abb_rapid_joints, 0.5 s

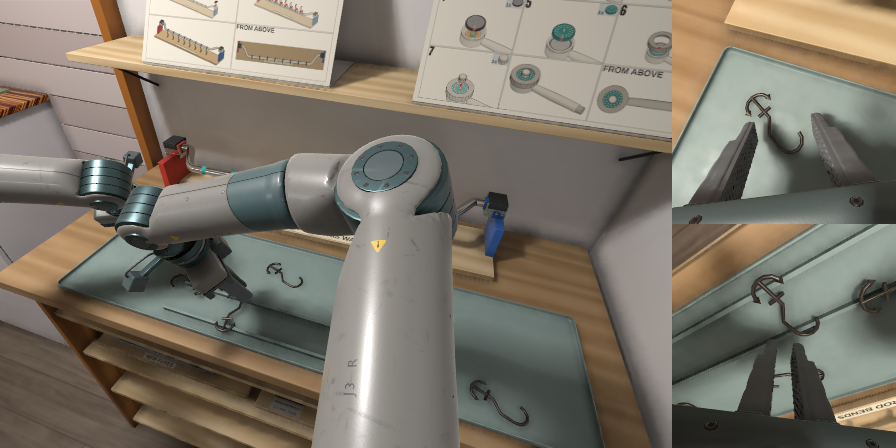R joints 109 -2 -109 97 -94 83 -41, 590 81 59, 37 -19 -91, 63 77 9, 16. L joints 105 49 -112 110 -118 75 -88, 699 348 49, 49 23 -84, 44 -90 0, 60. Torso joints 612. Base. Camera 196 -205 599, 75 20 -63, 28 -96 3
T_ROB_R: MoveAbsJ [108.9,-2.3,-108.5,97.2,-93.8,83.0,-41.4], vmax, fine, tool0;
T_ROB_R: g_MoveTo 16.4;
T_ROB_L: MoveAbsJ [104.9,49.5,-112.1,109.5,-118.3,75.2,-88.0], vmax, fine, tool0;
T_ROB_L: g_MoveTo 60.5;
Set_torso [612.2];
Set_base [0.0,0.0,0.0];

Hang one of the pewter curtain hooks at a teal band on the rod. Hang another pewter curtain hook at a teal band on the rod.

T_ROB_R: MoveAbsJ [109.0,-5.3,-109.6,98.7,-94.9,84.0,-47.7], vmax, fine, tool0;
Set_base [0.0,0.1,0.0];
